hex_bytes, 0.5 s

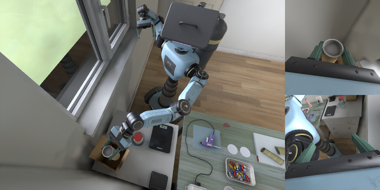R 37 673 998, 14 57 -81, -99 11 -9, 110. L -163 690 90, -64 47 -60, -69 -1 73, 52. Camera 1094, 1 85 52, 100 -1 0

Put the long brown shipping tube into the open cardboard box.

8008008008008008000007E67B89268138007F19D2
